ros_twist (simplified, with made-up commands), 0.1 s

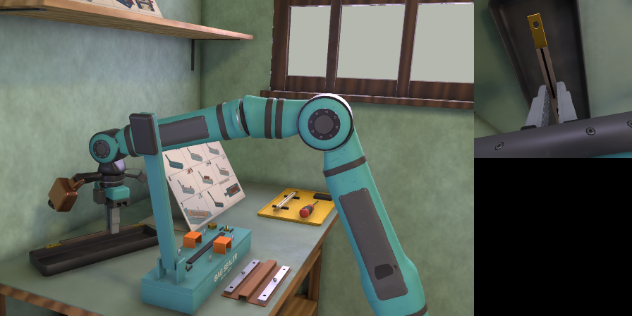R 772 326 863, 0 0 -100, -99 15 0, 13. Camera -184 1004 1305, 61 -77 -21, -78 -63 3

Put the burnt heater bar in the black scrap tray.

twist: {linear: {x: 0.000, y: 0.000, z: -0.089}, angular: {x: 0.00, y: 0.00, z: 0.00}}
gripper: {position: 0.000}
